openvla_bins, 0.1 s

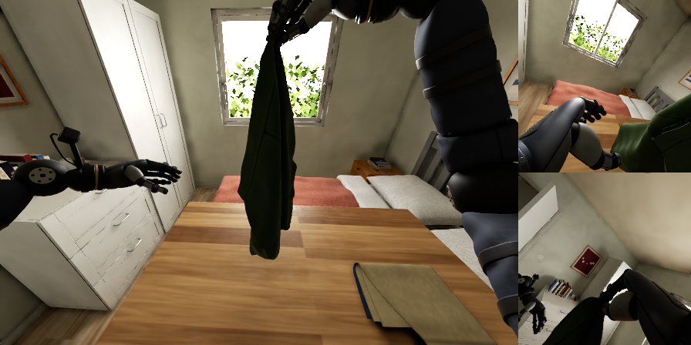R 31 -247 318, -70 45 56, -61 -78 -14, 0, tips 16 40 126, 21 52 126, 8 52 126, -12 47 121, -28 49 109. L -244 23 472, 89 38 24, 4 48 -88, 73, tips 15 -3 124, 21 -91 126, 4 -90 125, -13 -91 121, -27 -91 108. Base. Head 3 29. Camera 668, 0 -88 -48

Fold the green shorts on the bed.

128 128 128 128 125 126 0 128 128 128 128 128 128 128 128 128 128 128 128 128 128 128 133 126 130 127 138 130 173 128 125 128 128 128 128 128 127 128 128 128 128 128 128 128 128 128 128 128 128
